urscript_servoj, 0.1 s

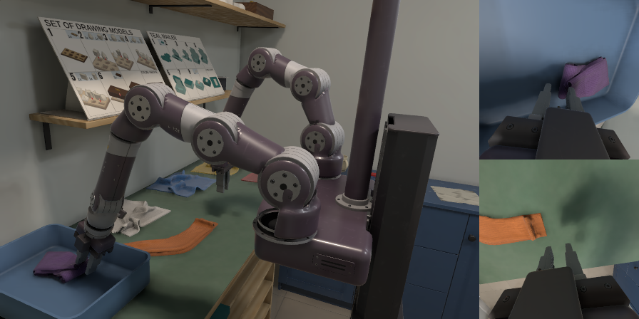R joints 12 20 38 96 0 25 -12, 413 -265 991, 1 0 -100, 0 -100 0, 26. L joints 4 67 -7 99 -39 -2 117, 582 221 908, 40 0 -92, 91 -14 39, 32. Torso joints 819. Base. Camera -78 799 1463, 36 -89 -29, -92 -39 5
servoj([0.2138, 0.3539, 0.6680, 1.6736, -0.0009, 0.4358, -0.2115]) # right
rq_move(185) # right
servoj([0.0742, 1.1727, -0.1291, 1.7224, -0.6835, -0.0415, 2.0469]) # left
rq_move(168) # left
set_torso([0.819])
set_base([0.000, 0.000, 0.0000])

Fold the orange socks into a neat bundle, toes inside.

servoj([0.2113, 0.3607, 0.6687, 1.6686, -0.0010, 0.4342, -0.2089]) # right
rq_move(93) # right
servoj([0.0701, 1.1593, -0.1330, 1.7212, -0.6881, -0.0075, 2.0376]) # left
